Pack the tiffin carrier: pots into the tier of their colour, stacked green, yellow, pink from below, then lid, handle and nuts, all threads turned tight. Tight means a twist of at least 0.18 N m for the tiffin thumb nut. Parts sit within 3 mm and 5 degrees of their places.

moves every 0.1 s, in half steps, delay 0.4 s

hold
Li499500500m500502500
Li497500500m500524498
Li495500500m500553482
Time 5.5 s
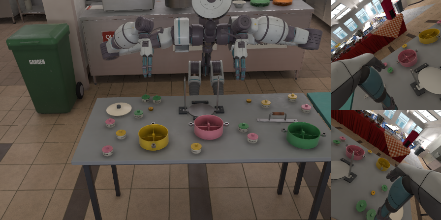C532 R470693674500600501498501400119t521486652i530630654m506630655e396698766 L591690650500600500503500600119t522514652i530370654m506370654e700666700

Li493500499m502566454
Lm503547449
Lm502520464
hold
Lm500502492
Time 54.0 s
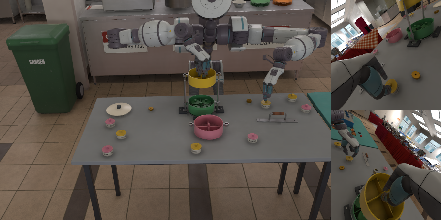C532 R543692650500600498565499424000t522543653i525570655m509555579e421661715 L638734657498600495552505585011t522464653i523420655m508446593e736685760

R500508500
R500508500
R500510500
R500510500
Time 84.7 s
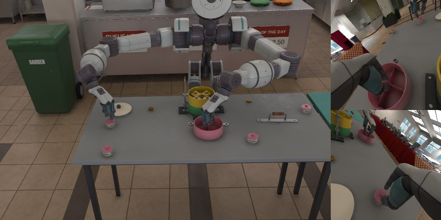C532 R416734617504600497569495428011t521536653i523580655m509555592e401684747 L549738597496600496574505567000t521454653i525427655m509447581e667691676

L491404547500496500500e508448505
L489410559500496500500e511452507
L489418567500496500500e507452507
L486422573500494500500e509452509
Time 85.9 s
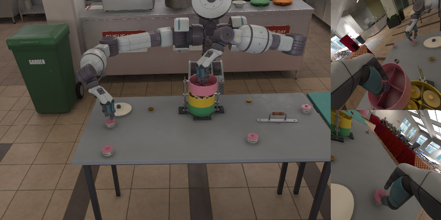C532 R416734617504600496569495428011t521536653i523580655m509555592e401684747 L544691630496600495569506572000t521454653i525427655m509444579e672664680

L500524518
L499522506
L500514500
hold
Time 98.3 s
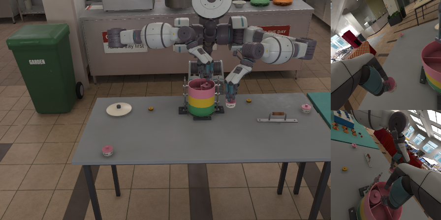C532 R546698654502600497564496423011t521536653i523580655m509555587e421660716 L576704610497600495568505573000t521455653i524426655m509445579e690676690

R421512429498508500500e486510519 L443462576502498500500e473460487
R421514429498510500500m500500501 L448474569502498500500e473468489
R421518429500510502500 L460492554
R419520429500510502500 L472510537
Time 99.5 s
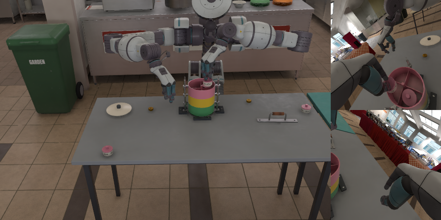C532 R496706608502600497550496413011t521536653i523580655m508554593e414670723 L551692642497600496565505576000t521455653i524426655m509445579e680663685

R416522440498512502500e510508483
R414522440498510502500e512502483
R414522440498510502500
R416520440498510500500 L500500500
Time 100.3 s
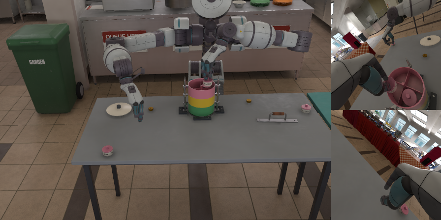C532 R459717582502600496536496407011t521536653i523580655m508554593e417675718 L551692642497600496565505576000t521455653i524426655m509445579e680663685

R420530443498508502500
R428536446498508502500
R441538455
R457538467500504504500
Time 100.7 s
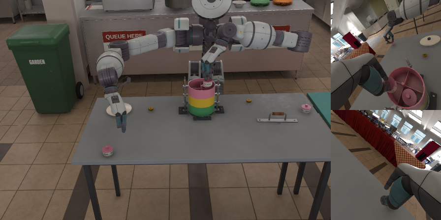C532 R440722569502600496530496405011t521536653i523580655m508554593e424678709 L551692642497600496565505576000t521455653i524426655m509445579e680663685

R476532481
R491522491
R498512498 Lt502491498
hold
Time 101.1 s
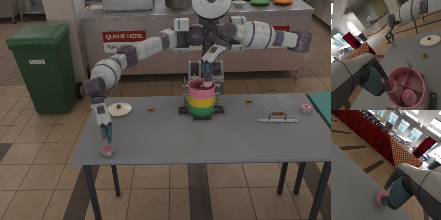C532 R425730559502600496526495403011t521536653i523580655m508554593e437682696 L551692642497600496565505576000t521455653i524426655m509445579e680663685

hold
hold
R500498498500502500500
hold
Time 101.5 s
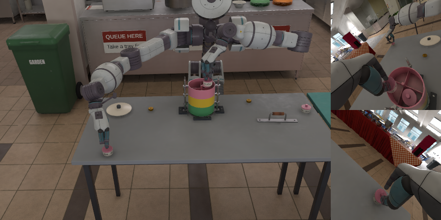C532 R423734557501600496525495403011t521536653i523580655m508554593e442684692 L551692642497600496565505576000t521455653i524426655m509445579e680663685

R500506500t500502500i500496500 L500508500
R500520500t500504500i500495500 L500522498
R500524498500500498500i501495500 L500540498
R502520498t500503500i501494500 L500554498e508522501
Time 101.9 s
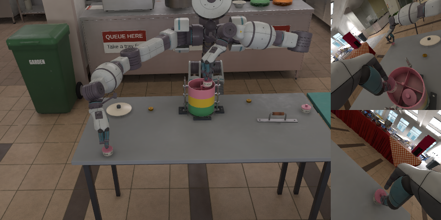C532 R423734557501600495524495403011t521536653i523580655m508554593e442684692 L551692642497600496565505576000t522455653i524426655m509445579e680663685

R502512500t500503500i501495500 L500556500
Rt500503501i500494500 L502544500
Rt500503501i500499500 L500532500
Rt500501500i500496499 L500522500
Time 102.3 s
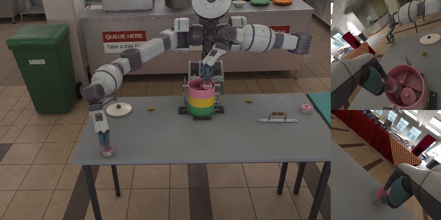C532 R423737556502600495524495403005t521539653i524575655m508554593e443686692 L551698642497600496565505576000t522455653i524426655m509445579e681666685

Rt501505498i502492497m500500498 L500512500
Rt501508497i502488496m500499496
Rt501510497
Rt501511497i502489497m500500496
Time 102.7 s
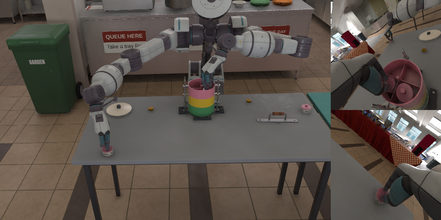C532 R423738557502600495524495403002t521541654i524572656m508554593e443686692 L551707642497600496565505576000t522455653i524426655m509445579e682671685

Ri502489497m500500496
Rm500500496
Rm500500496
hold
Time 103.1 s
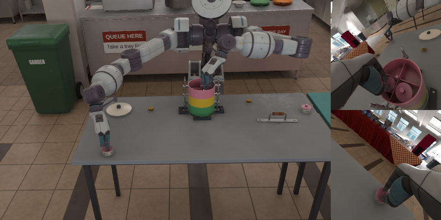C532 R423738557502600496524495403000t521541653i524570655m508554589e443686692 L551708642497600496565505576000t522455653i524426655m509445579e682672685

Rm500500496
R500494500 Lt501495499i501505499
R502482500m500501497 L500498500t501500500i500501500
R511466507 L500496500t500501500i500499500
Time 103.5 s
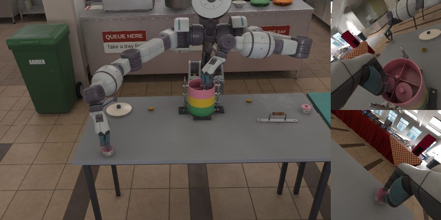C532 R423738557502600495524495403000t521541653i525570655m508554584e443686692 L551708642497600496565505576000t522455653i524426655m509445579e682672685

R524454519e451474541 L500496500
R543448533 Lt500501500i500499500
R561448547500496500500 L500496502i500499500
R574452555498492500500 L500488500t500505500i499495500m500500501
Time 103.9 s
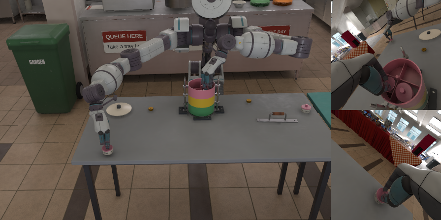C532 R424736557502600495524495403001t521541653i525570655m509555580e442685692 L551708642497600496565505576001t522456654i524425655m509445579e682672685

R580458559500492498500 L500478500t500507500i499494500m500500502e500482502
R582462561500490498500 L502464498i500496500m500501509e502474504
R582464561500488498500 L506450497i500499500m500501506
R582466561502488498500 L521448492i500501500m500503506
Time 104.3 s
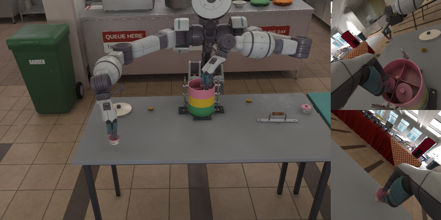C532 R434725565501600495526495403001t521541653i525570655m508555579e430680703 L551707642497600496565505576003t522458654i524424655m509445579e682672685

R584466560502488498500 L538452486m500501505
R584466560502488498500e481486528 L563468477m500501504
R584466560502488498500e485482525 L586484471500502500500e558506539
R584466560502486498500e488486521 L601500475m500499502e571512552
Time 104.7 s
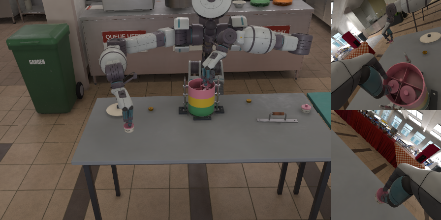C532 R451718578501600495533495406001t521541653i525570655m508555579e419676715 L552698641497600496565505576011t522464654i523419655m509446586e682667686

R584462560502486498500e490486517 L606514488500504500500e574522559
R582466561502486498500e492488513 L604532502m500499502e577532565
R582466561502486498500t503511497m500501499e495488509 L604538508500504500500m500499502e577536571
R582464559502488498500e497486506 L604536509m500499501e572534574
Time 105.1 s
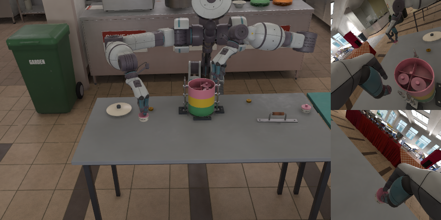C532 R469711592501600495540495409001t521541653i525570655m508555579e414673722 L567693636497600496566505575010t522464654i523420655m509447590e690667691

R582464559502488498500e502488500 L604536508502504500500e562526573
R584464560500486500500e502484498 L604532508e558522575
R584466560500488500500e504482496 L606530506500504498500e556518579
R582466559502488498500e507480495 L606528506500504498500
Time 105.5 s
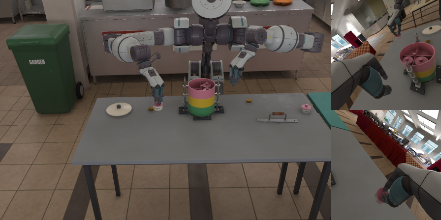C532 R487704606502600496549495413001t522541653i525570655m508556579e412670725 L590699637497600495568506573011t522464654i523420655m509446593e707673706

R582466559502488498500 L606528504
R582468559502490500500 L606528504502502500500
R584466560502490500500 L606528504502504500500
R580472559502492498500e516478484 L606528504
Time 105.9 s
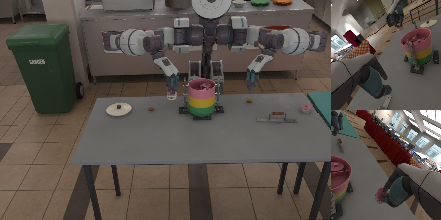C532 R505696619502600495557495418001t522541653i525570655m508556579e413667725 L613706638497600495570505571011t522464654i523420655m509446593e721678723

R574482557e516476486 L606528504500502500500
R563494547500498498500e513482487 L606528504
R546508535500498500500 L606528504
R530518521 L604532502
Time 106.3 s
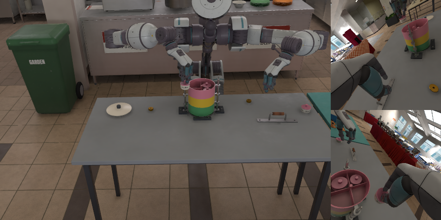C532 R522689632502600496563496422001t522541653i525570655m508556579e415663723 L636712640496600496572505570011t522464654i523420655m509446593e729682740

R515522510 L602532501
R504518502 L600536503
L598538505
L586540504
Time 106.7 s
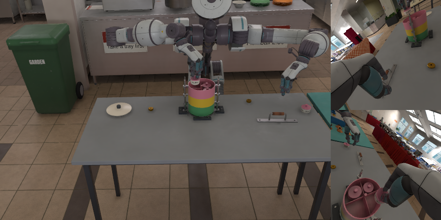C532 R534689642502600496564495423001t522541653i525570655m508556579e418659720 L660718641496600496572506569011t522464654i523420655m509446593e735684754

R500500500 L568540502
L546536501500500498500
L522532500
L506520501
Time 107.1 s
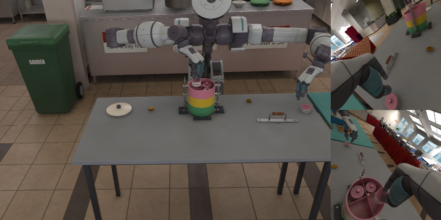C532 R536692642503600496564495423001t522541653i525570655m508556579e418660719 L681726641496600496572506569011t522464654i523420655m509446593e737685764

L500508500
hold
hold
R500516498 L498512500t500495500i501504500
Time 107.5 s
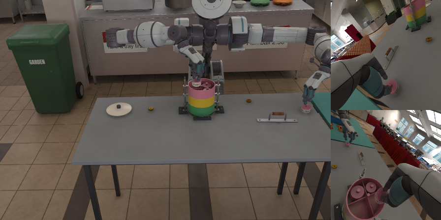C532 R536692642503600496564495423001t522541653i525570655m508556579e418660719 L690734642496600496572505569011t522464654i523420655m509446593e737685768

R500534498 L498524500t500494500i501506500
R500548500 L498524500t500494500i501506500
R500554500e494518503 L500514500t499494500i500506500
R500550500e496516502 Lt499494500i500506500
R500538500e496514502 Lt500498499i500503499
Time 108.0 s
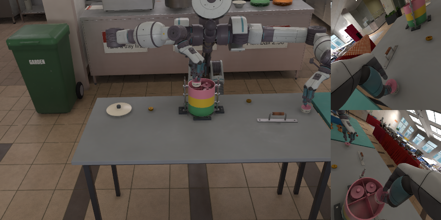C532 R536693642503600496564495423001t522541653i525570655m508556579e418661719 L690735642497600496572505569010t522463654i523421655m509446593e737685768

R500526500 Lt501494497i501507497m500500498
R500516500 Lt502490496i502510496m500501496
R500506500 Lt501489497i502510497
R500502500 Lm500500496
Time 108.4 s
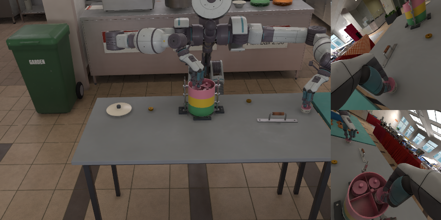C532 R536704642503600497564496423001t522541653i525570655m508556579e417665720 L690738642497600496572505569001t521457654i524426656m509446593e737685768

Lm500500496
Lm500500496
Lm500500496
hold
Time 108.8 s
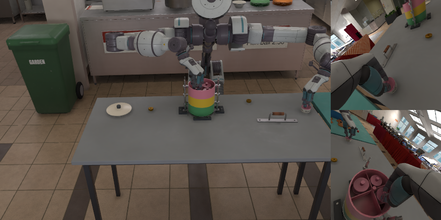C532 R536708642503600497564495423001t522541653i525570655m508556579e417667720 L690739642497600496572505569000t522457653i524428655m509446589e737685768

Lm500500496
hold
Rt501508498i500493498 Lt502490497m500499497
R500498500t500503499i500497499 L498488500
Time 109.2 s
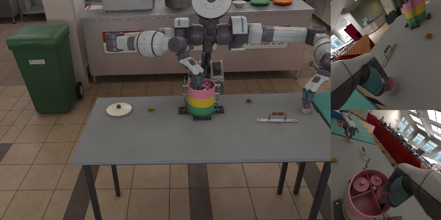C532 R536708642503600497564495423001t522541653i525570655m508556579e417667720 L690739642497600496572505569000t521456653i525427655m509446585e737685768

R500496500t500499500i501500500 L492476501
R500496500i501500500 L472462503m500499499
R500496500t500499500i500501500 L449452506
L428450512500498500500
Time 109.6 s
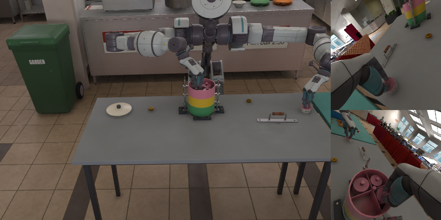C532 R536708642503600497564496423001t522541653i525570655m508556579e417667720 L690739642497600496572505569000t521456653i525427655m509446581e737685768

R498494500t500497500i499503500 L412454514
R500486500t500494500i499508500m500498503 L402460513500498500500
R500474500t500491500i498511499m500499504 L400462513500496500500e495492469
R496460500t500492500i498511499m500499509 L400466515e494488465
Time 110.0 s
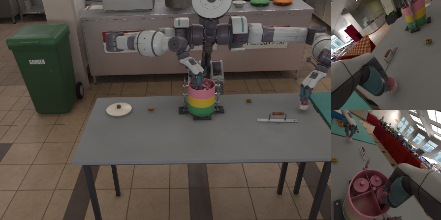C532 R536708642503600497564496423004t522539653i525572656m508556579e417667720 L684731643497600496572505569000t521456653i525427655m509444579e737685767

R492450497t500496500m500501506 L400466517500498500500
R479460490t500499500m500500504 L398470517500498500500
R464472480t500501500m500500503e490494515 L398470515500496502500
R443494470m500500503e481502526 L398470515
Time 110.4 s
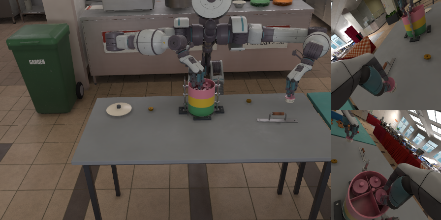C532 R536705642503600497564495423013t521533653i524579655m509555581e417665720 L663722645497600496570505571000t521456653i525427655m509444579e736684762

R425508468i500499500m500500503e476514532 L398466517500498502500
R410522476t500501500m500500503e467526545 L397466519500498500500
R403532487e462530554 L397466521500498500500e472482430
R401538503500502500500m500500502e461532564 L399468523500498500500e466480428
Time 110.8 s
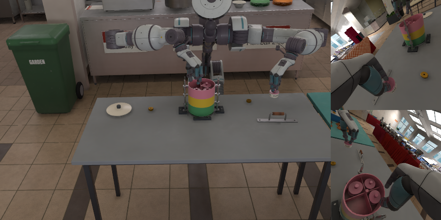C532 R531696640503600496564495423020t521530653i522586655m509555588e416663721 L641715649497600496569505572000t521456653i525427655m509444579e734683752

R403538517e460530570 L401464523500496502500t503491497i501511496e462476427
R403538525500504500500e461528576 L402466527e456478425
R405534526500506500500e465524579 L402462527500498500500e450470422
R404534528500506500500e469524577 L401464525500498500500
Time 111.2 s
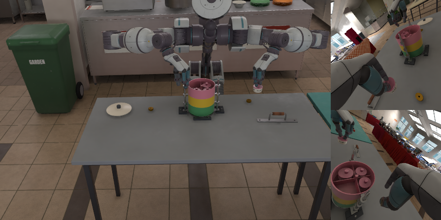C532 R513700634503600497564496423018t521531653i523585655m509554591e410668730 L619708653497600496568505574000t521456653i525427655m509444579e729680738

R402532527500506500500e473522578 L399464521t502489497i501509497
R400530527500506500500 L398466517
R402530527502506500500 L398468511
R402530527502508500500 L397470505
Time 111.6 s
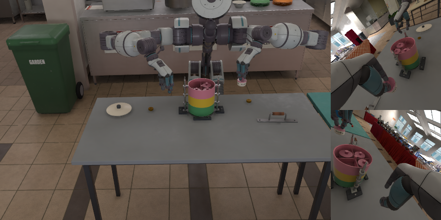C532 R492708639503600496562495422018t521531653i523585655m509554592e401674747 L597701658497600496566505575001t522457653i524428654m509444579e719675721

R402528527500508502500 L396472496e411462428
R402528527500506502500 L396476491e405462433
R402528527500506500500 L397478489e404468439
R402532527502508500500 L403486487e407474447
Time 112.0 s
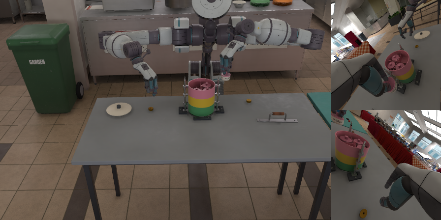C532 R471715645504600496558495419018t521531653i523585655m509554592e396679764 L575693662497600496565505576001t522457653i524428655m509444579e704668703

R404534528502508500500 L413494486e420484457
R409534526500506500500 L433508489e437492469
R417540525500504500500 L453522493
R434540519500504502500 L474522497
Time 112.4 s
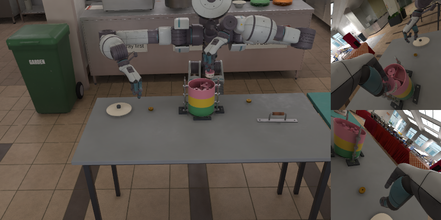C532 R449721650503600496554495416018t521531653i523585655m509554592e394682779 L552688660497600496565505575001t522457653i524428655m509444579e683660688

R454540513 L492522499
R475532507 L500514498
R490524503500502500500
R498512500
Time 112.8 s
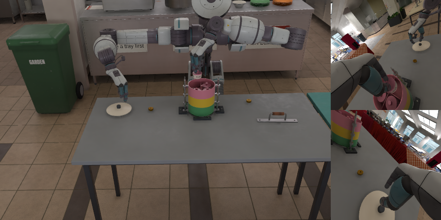C532 R429729656504600496550495414018t521531653i523585655m509554592e393684790 L537689657497600496565505575001t522457653i524428655m509444579e669658681

R500504500
hold
hold
R500516500t500502500i500499500 L502516500500498500500
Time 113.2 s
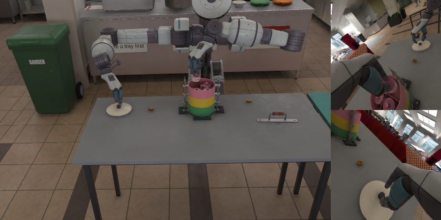C532 R423736658503600496549495413018t521531653i523585655m509554592e393684793 L536692657497600496565505575001t522457653i524428655m509444579e668660680

R500530500500500502500t500505500i501496500 L502532500
R500528500t500505500i501495500 L500548498
R500516500t500505500 L500556498e502530496
Rt500504500i500496500 L500552500e504522498
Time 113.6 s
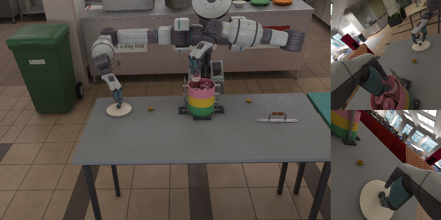C532 R423737658503600496548495413018t521531653i523585655m509554592e393684794 L536692657497600496565505576001t522457653i524428655m509444579e668660680

Rt500504500i500496500e500502500 L500540500
Rt500501500i500496500 L500526500
Rt500503499i500497499 L500516500
Rt501507498i501493498m500500497 L500504498
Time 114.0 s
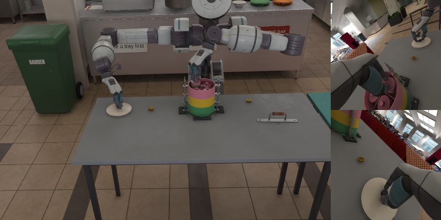C532 R422742658502600496548495413010t522537653i524580655m509554592e393684794 L536703657497600496565505576001t522457653i524428655m509444579e669665679

Rt501511497i502491497m500499496 L500502500
hold
Ri501490497m500500496
Rm500500496
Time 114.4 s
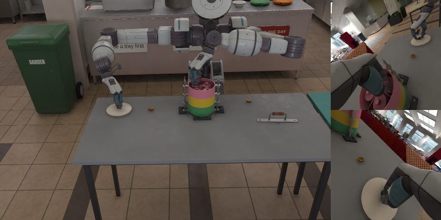C532 R423742658502600496548495413008t521538653i523578655m509554592e393685794 L536708657497600496565505576001t522457653i524428655m509444579e669668679

Rm500500496
Rm500500496
hold
R500498500m500500496 Lt501492498i501507498
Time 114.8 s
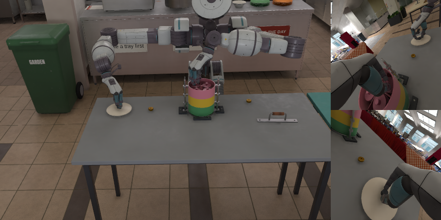C532 R422742658502600496548495413007t522539653i524578654m509554587e393685794 L536708657497600496565505576000t522457653i524428655m509444579e669669679

R502488498 L500498500t500497499i500502499
R508474499 L500496500t500501500i500499500
R523454496m500501498
R539438492 L500496500t500501500
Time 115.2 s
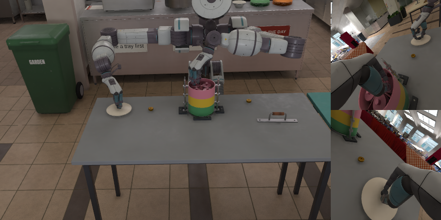C532 R422742658502600496548496413007t521539653i523578654m509554583e393685794 L536708657497600496565505576000t522457653i524428655m509444579e669669679

R559430491 Li500499500
R574430488 L500496500t500503500i499497500
R582430485 L502486500t500507500i499493500m500501503
R582432485 L502470500t500508500i499492500m500501504
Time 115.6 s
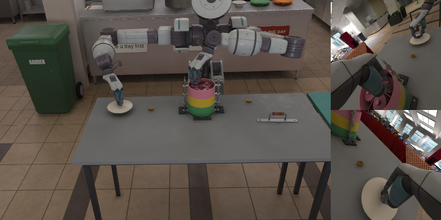C532 R426735657502600496548495413007t521539653i523578654m509555579e393684793 L536708657497600496565505576003t522458653i524426655m509444579e669668679

R584434485 L506454499m500501509e501470506
R586436485e501494470 L512442497m500500506e509464511
R586436485500498498500e506480444 L537438492m500499505
R586436485 L562442485m500500503
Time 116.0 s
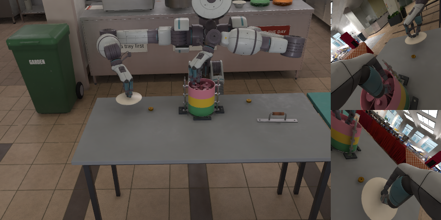C532 R442720655502600496548496413007t521539653i523578654m509555579e393683787 L536705657497600496565505576009t522463653i523421655m509445581e669668679

R590438484 L585454477m500500503
R592442486 L598470473m500500503
R590442486 L602490467502498500500
R592444490 L602510465500494500500m500500502
